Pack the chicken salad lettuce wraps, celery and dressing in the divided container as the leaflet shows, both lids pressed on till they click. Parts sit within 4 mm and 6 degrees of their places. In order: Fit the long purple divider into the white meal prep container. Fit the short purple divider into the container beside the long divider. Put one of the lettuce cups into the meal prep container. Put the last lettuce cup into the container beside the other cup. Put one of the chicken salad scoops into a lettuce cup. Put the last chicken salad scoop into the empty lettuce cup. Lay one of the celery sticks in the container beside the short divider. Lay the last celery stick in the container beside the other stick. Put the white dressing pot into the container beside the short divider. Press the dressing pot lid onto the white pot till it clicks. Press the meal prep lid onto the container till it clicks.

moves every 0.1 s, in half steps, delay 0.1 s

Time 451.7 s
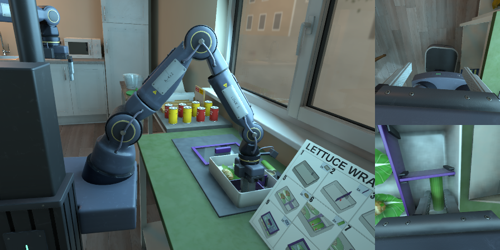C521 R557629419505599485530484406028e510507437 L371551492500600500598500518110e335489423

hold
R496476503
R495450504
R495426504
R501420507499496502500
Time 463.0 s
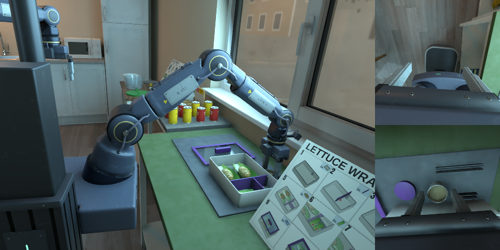C521 R587625454500600500531500405056e522522444 L371551492500600500598500517110e335489423

R499500497500500500496
hold
R498498499500500500496
hold
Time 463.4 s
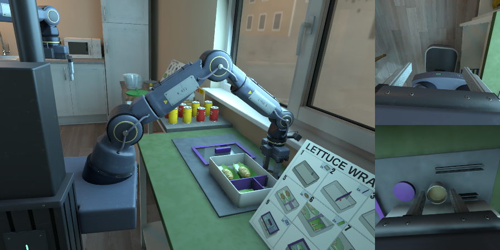C521 R587625454500600500531500405048e523523444 L371551492500600500598500518110e335489423

R498498499500500500496
hold
R498498499500500500496
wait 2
R498474499500500500496
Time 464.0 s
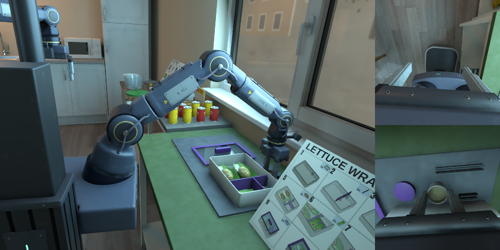C521 R587625454500600500531500405043e523523444 L371551492500600500598500517110e335489423

R498448499500500500496
R499424497500500500505
R498416492
R483428464
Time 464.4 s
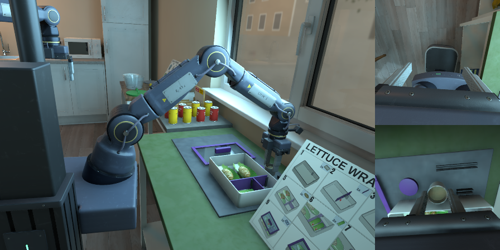C521 R587616454500600500531500405043e520518443 L371551492500600500598500517110e335489423

R469448431
R461470408
R459494403500500500500
R466514420
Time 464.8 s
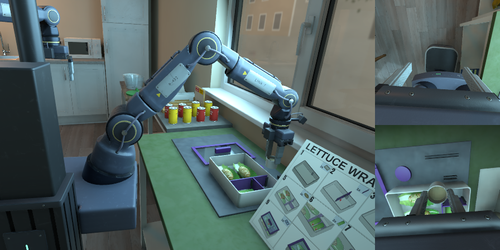C521 R582605442500600500531500405043e513510439 L371551492500600500598500517110e335489423

R476524444
R487516473
R494506490
R496498498
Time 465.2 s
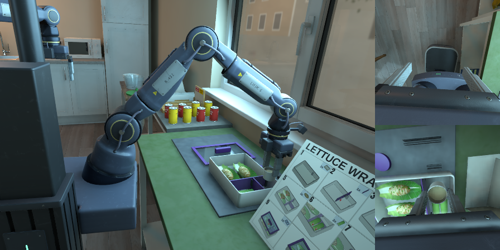C521 R577608429500600500531500405043e511508435 L371551492500600500598500518110e335489423

hold
hold
hold
R498518499
R499540497
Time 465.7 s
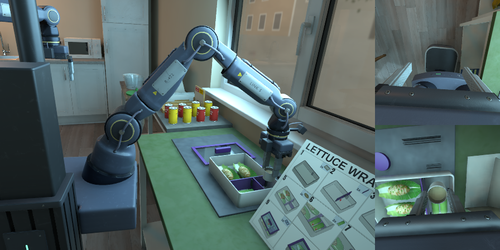C521 R576608429500600500531500405043e511508435 L371551492500600500598500518110e335489423

R500556500
R500554500
R498544499
R498530499e513514493
